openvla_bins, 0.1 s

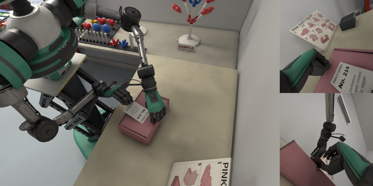R -51 46 814, 72 67 -18, 32 -54 -78, 20, tips 15 28 124, 21 62 125, 3 62 125, -12 63 121, -27 65 109. L 60 120 767, 9 73 68, -29 -64 72, 0, tips 15 -47 123, 22 -53 126, 4 -51 124, -13 -49 121, -28 -53 109. Base. Camera 773, -11 -60 -79

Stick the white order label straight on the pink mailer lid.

128 128 128 128 128 128 46 127 129 128 128 128 128 128 128 128 128 128 128 128 128 128 128 128 128 128 128 128 0 128 128 128 128 128 128 128 128 128 128 128 128 128 128 128 128 128 128
